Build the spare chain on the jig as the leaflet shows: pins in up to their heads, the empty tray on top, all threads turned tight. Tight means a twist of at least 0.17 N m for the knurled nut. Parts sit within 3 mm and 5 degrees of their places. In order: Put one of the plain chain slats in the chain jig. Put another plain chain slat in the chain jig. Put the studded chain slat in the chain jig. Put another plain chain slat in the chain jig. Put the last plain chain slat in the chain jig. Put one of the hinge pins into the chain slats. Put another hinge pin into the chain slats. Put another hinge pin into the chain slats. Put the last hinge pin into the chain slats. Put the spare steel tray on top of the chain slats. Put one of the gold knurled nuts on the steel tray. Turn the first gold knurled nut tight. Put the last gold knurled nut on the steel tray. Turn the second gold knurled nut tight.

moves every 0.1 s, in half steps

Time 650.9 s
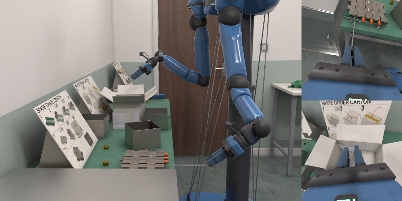C511 R467561757423557473467500594019e583565762 L552616539419559502503501600011e598552612

L480498501
L482498499
L486500500
L490500502
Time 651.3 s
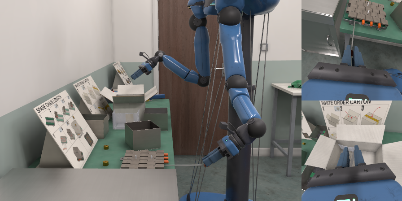C511 R467561757423557473467500594019e583565762 L548616539419559502503501600011e596552612

L494498500
L497498500
hold
hold
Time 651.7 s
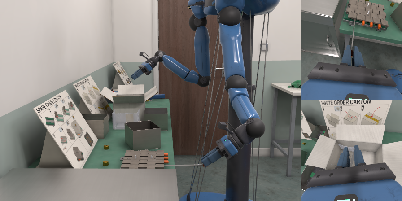C511 R467561757423557473467500594019e583565762 L547616539419559502503501600011e596553612

L494500500
L486500500
L475500501
L460500501499500501500
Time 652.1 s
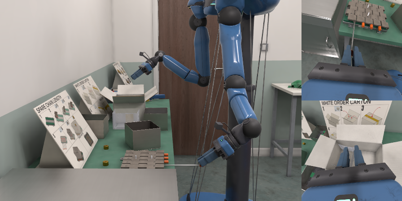C511 R467561757423557473467500594019e583565762 L543616539419559502503501600011e594553612

L446500502
L436500504
L429500502
L428498501
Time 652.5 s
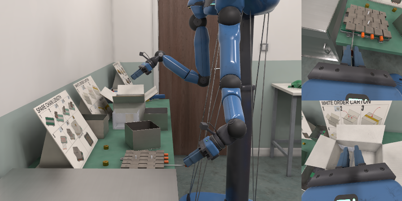C511 R467561758423557473467500594019e583565762 L530617539419559502503501600011e589552611

L429498502
L434498504
L443498502
L453500500
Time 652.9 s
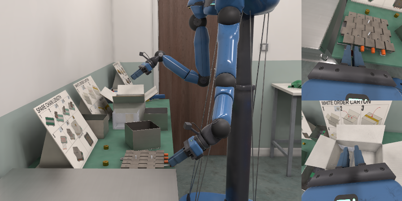C511 R467561757423557473467500594019e583565762 L514617540419559502503501600011e583550609

L466498501
L479498502
L489500500
L494500500
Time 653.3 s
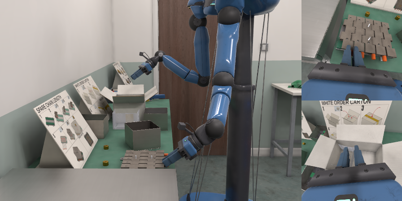C511 R467561757423557473467500594019e583565762 L510617540419559502503501600011e580548608

L497498500
hold
hold
L499498499500498500514
hold
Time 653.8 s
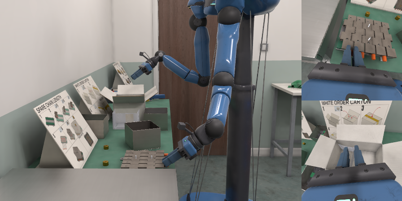C511 R467561757423557473467500594019e583565762 L510617540419559502503501600011e580548608

hold
hold
hold
hold
hold
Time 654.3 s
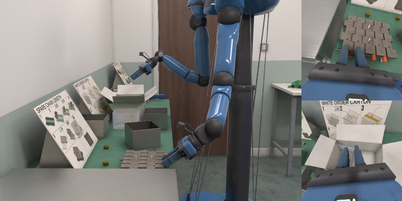C511 R467561758423557473467500594019e583565762 L509616540419559501502501600025e580548608

L503500500
L506500500
L510494501
L511484502500500500505
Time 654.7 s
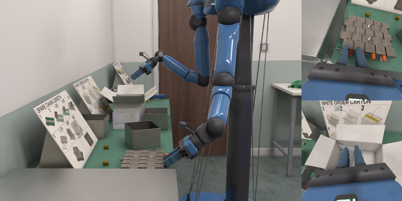C511 R467561757423557473467500594019e583565762 L511616540419559501502501600025e580549609

L507470512
L499460527500496497500
L486456550501492496500
L475454570501488496500
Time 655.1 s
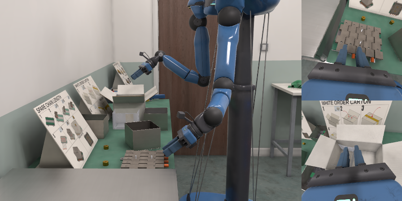C511 R467561757423557473467500594019e583565762 L510607548421561498498501600030e583556621

L465456587503484494500
L459460599503482494500
L458462603503482494500
L457462605501482496500
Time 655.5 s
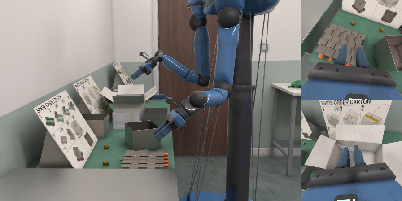C511 R467561758423557473467500594019e583565762 L501598570425565488484500599030e587563642

L457462602501480496500
L457464602501480496500
L459472596500482497500
L466484586501484499500
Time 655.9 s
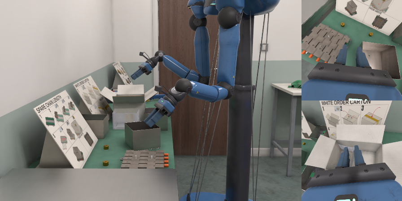C511 R467561758423557473467500594019e583565762 L492591592430567477469501595030e593565655

L474502563501488499500
L483520542501494499500
L491526522501498501500
L497524506501498501500
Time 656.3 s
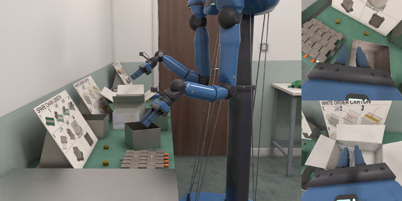C511 R467561758423557473467500594019e583565762 L489595600431568474465500593030e596565658

L500514500
hold
hold
hold
L500508500500502500500
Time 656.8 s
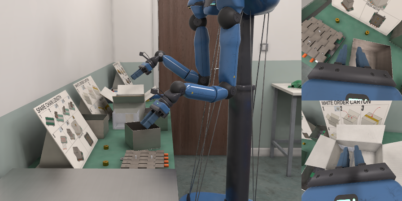C511 R467561758423557473467500594019e583565762 L489596600431568474464500593030e596565658

L499516501
L500528503500504500500
L500538503
L500538503499504499500
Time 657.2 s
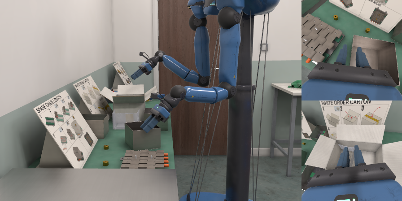C511 R467561757423557473467500594019e583565762 L489602600431568475466500594030e596565658

L500534503
L499524501
L500512500
hold
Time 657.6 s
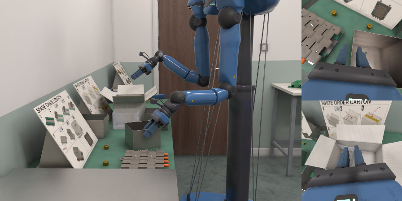C511 R467561758423557473467500594019e582565762 L489608600431568476468501595030e596565658

hold
L500500500501500499470
hold
L500500500
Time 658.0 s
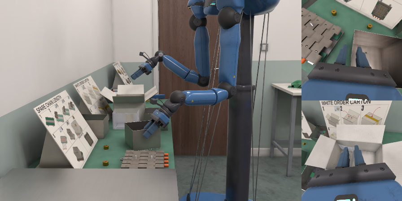C511 R467561758423557473467500594019e583565762 L489608600431569476468500595028e596565658

hold
hold
hold
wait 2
L501492501
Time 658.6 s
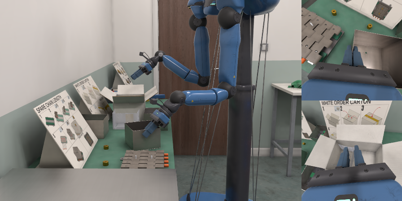C511 R467561757423557473467500594019e583565762 L489608600431569476468500595007e596565658

L503482503
L514468508
L529458516
L545456525
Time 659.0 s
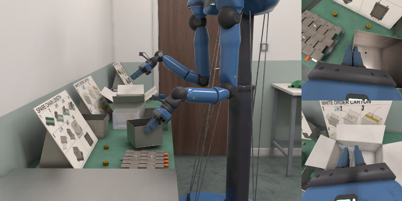C511 R467561757423557473467500594019e582565762 L492602602432569476468501595007e599565660

L553460531
L545474525
L529486516
L513492507
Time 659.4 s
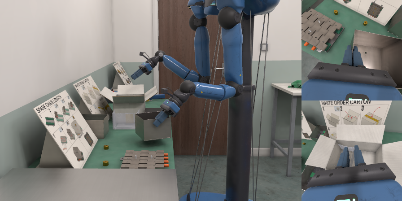C511 R468561758422557473467500594019e583565762 L502597607432569476468501595007e608564666

hold
hold
L501496501503500503500
hold
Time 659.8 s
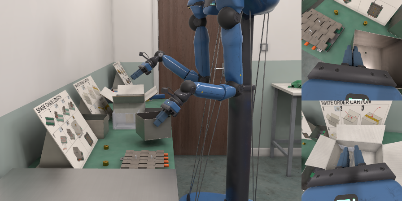C511 R467561757423557473467500594019e582565762 L502597607431569476468501595007e608564666

hold
hold
hold
B502504495
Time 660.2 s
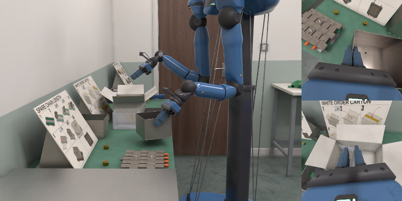C511 R467561758423557473467500594019e583565762 L502596608431568476468501595007e608564666

L500498500504500501500 B508513482
B517526465
L497502494 B524536451
B528541444
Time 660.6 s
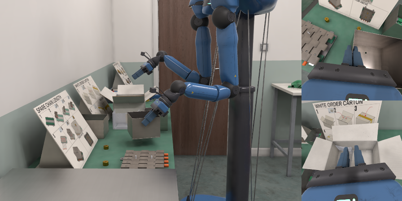C511 R469561761420557480476500597019e583565752 L488596608429568483477501597007e599564655

B529541443
B525536449
L503494508501500501500 B518527461
L507490512 B509514479
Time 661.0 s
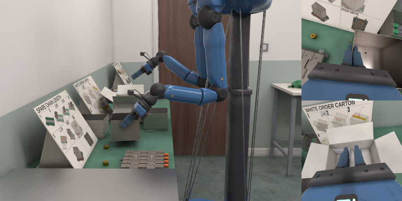C511 R467561761418558494492499600019e581565737 L462598607428569495493500600007e582564638

hold
hold
hold
hold
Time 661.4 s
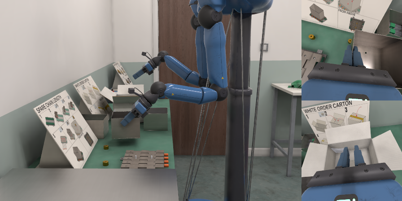C511 R470561763418557494493500600019e581565737 L464596610427568495494500600007e581564638

hold
hold
hold
hold
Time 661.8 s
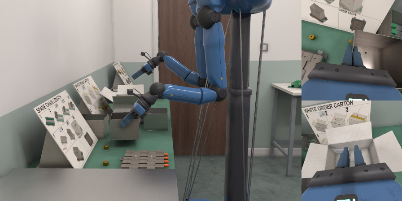C511 R468561762418557494493500600019e581565736 L463597608427569495494500600007e581564638

hold
L504494501
L501490499
L501482493
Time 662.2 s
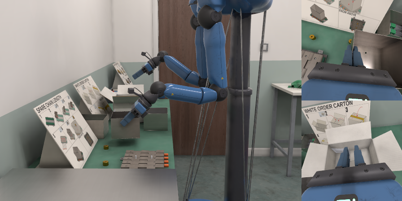C511 R469561762418557494493500600019e581565737 L463595608427568495494500600007e581564638

L506474476
L514470458503502500500
L523476434
L530484413501502501500
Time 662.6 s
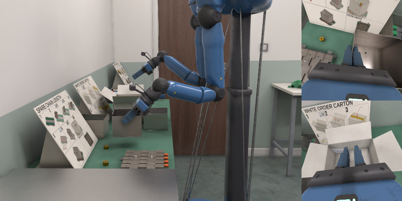C511 R469561762418557494493500600019e581565737 L467591597427569497496499600007e578565639

L532492401501504501500
L533496397
L533496394500502500500
L533496394500504500500
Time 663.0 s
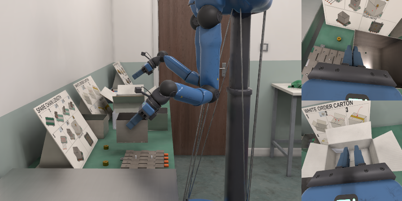C511 R469561762418557494492500600019e581565737 L474590573427568499499500600007e569565635

L533496394
L535498396503502500500
L535498398501504499500
L533498400501502499500
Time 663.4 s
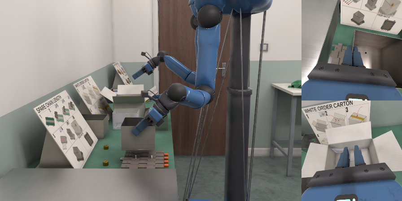C511 R469561762418557494492500600019e581565737 L481590550427569502503500600007e561564621

L528502414503502500500
L520508434
L516508460
L508506483
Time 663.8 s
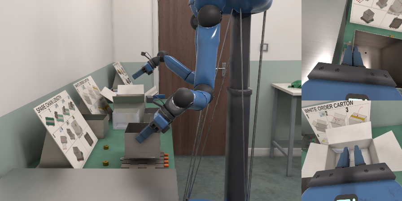C511 R469561762418557494493500600019e581565737 L485592537427568503503500600007e558562609

L504502496
L501498501
hold
hold
L501500501
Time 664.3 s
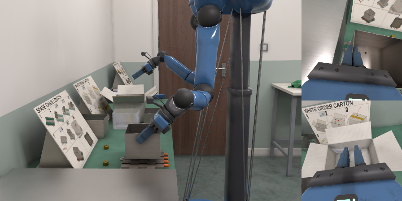C511 R469561762418557494493500600019e581565737 L485593537427569502503500600007e558561609

L501502501503502500500
L500504503
L499506501504500498500
L499510501
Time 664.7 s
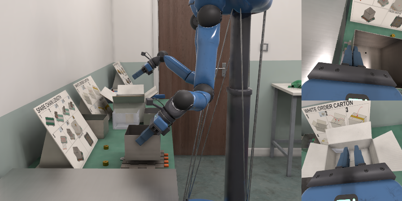C511 R469561762418557494493500600019e581565737 L485594537428569503504499600007e558561608

L499512501
L501512501
L503512503
L503510503
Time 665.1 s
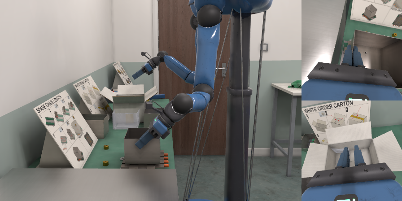C511 R469561762418557494493500600019e581565737 L485598537428569503504499600007e558561609

L501506501
L501502501
L501500501
hold
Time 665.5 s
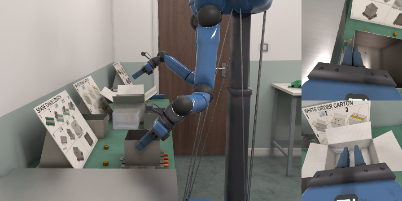C511 R469561762418557494493500600019e581565737 L485599537428569504504499600007e558561609

hold
L501500501499500499519
hold
hold
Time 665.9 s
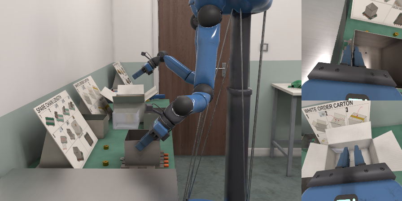C511 R469561762418557494493500600019e581565737 L485599537428569503504500600019e558561609

hold
hold
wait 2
L500490500
L500478500
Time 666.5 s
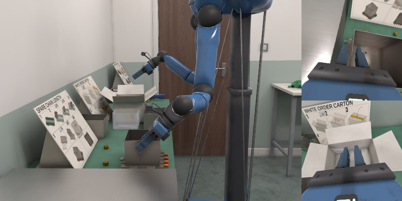C511 R469561762418557494493500600019e581565737 L485599537428569503504499600026e558561609

L500458500
L496438502501500499514
L482426511500502492500
L467426521498502484500
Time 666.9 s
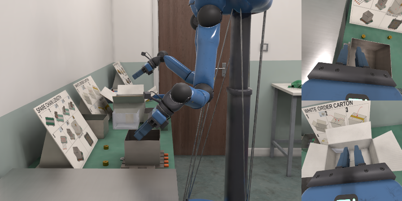C511 R469561762418557494493500600019e581565737 L484588537429570503504499600026e556561607

L446436532496504475500
L429454543495506468500
L420478548494506462500
L420506548496506461500
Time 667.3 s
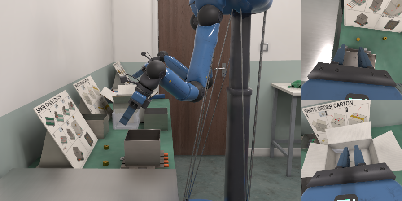C511 R469561762418557494493500600019e581565737 L469576547449586502508502600040e544557603

L429540543496506461500
L443572537494506459500
L457594531496506461500
L465604525497506462500
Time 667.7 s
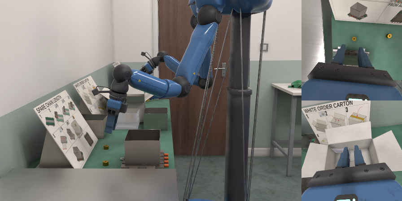C511 R469561762418557494493500600019e581565737 L456588555475597501513502599040e529551603

L474598519498506468500
L478584515496506475500
L486558509498504484500
L494532503500502492500
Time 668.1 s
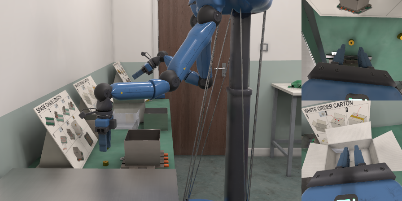C511 R469561762418557494493500600019e581565737 L450609559499600500518500598040e518544602

L499514501
L501504501
hold
hold
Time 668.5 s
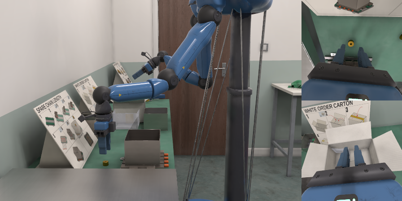C511 R469561762418557494493500600019e581565737 L450611559501600500518500598040e517543601

L500506500
L499514499
L500526497500498503500
L500534497
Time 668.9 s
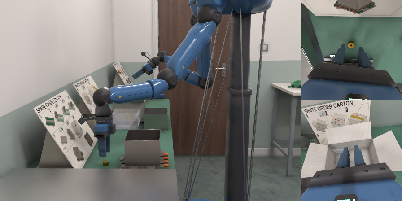C511 R469561762418557494493500600019e581565737 L450614559500600500518500598040e517543601

L500536500
L499532499
L500524500
L500512500
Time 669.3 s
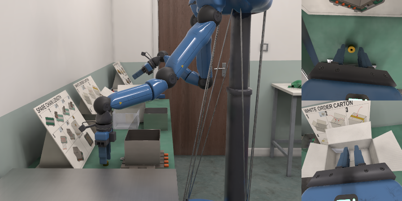C511 R469561762418557494493500600019e581565737 L450622559500600500517500599040e515541600

hold
hold
L501498501500500500460
hold
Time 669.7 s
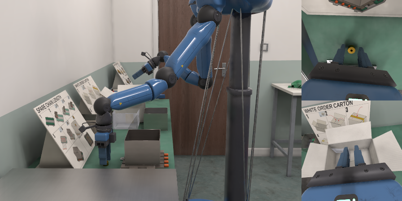C511 R469561762418557494493500600019e581565737 L450622559499600500517500599040e515541600

L500500500
hold
hold
hold
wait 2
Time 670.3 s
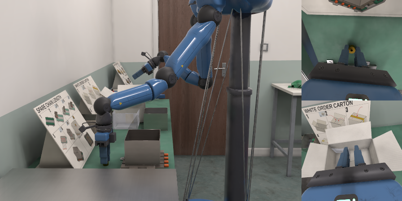C511 R469561762418557494493500600019e581565737 L450622559499600500517500599022e515541600

L500492500
L501482499500498500500
L506462500499494501500
L514442500499490501500
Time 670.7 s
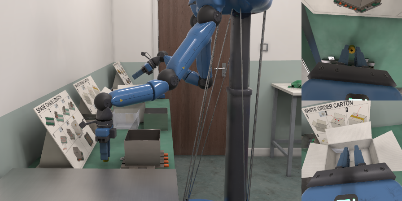C511 R469561762418557494493500600019e581565737 L451616559499600499514501599022e517543601

L524422498497482503500
L531406496496474504500
L537398496496470504500
L541396494496468504500
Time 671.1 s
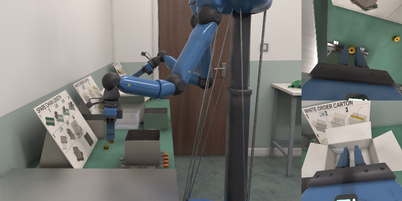C511 R469561762418557494493500600019e581565737 L458595558495600495494504600022e525550604

L544400494497468506500
L549408494496468507500
L563430491492466514500
L576456489488466519500
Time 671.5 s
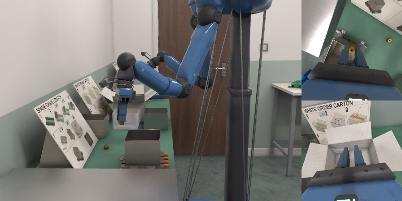C511 R468561762418557494493500600019e581565737 L470577556487598488469507595022e532554606

L592488490492466514500
L600516490500468506500
L595542493507470498500
L581558496512474493500
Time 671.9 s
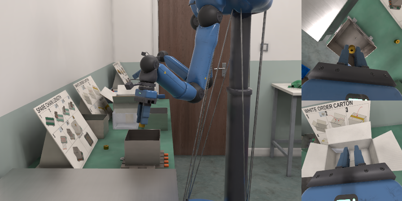C511 R469561762418557494493500600019e581565737 L491582554487598486447505585022e547561613

L557568498517482488500
L535572500518488484500
L519566504516494485500
L507552504512498490500
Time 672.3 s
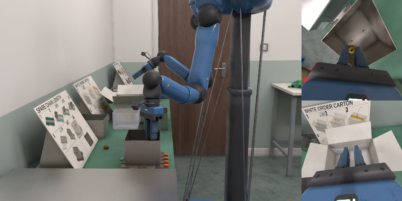C511 R469561762418557494493500600019e581565737 L498596555497600497441500581022e550561613

L503534503505500494500
L500518500
L500508500
hold
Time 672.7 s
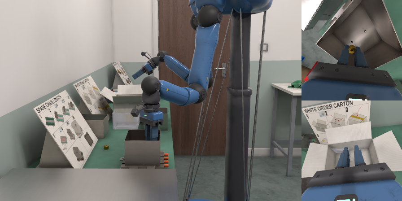C511 R469561762418557494493500600019e581565737 L498601555500600500441500581022e550561613

hold
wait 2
L500504500
L500512500
L500522500
